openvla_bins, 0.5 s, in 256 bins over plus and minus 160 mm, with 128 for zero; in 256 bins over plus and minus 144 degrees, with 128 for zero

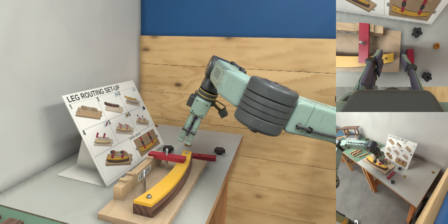R 67 78 1003, -36 84 40, 31 -29 91, 47. Base. Camera 424, 2 -97 -23

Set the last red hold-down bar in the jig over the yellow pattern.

176 153 186 125 124 128 99 128 128 128
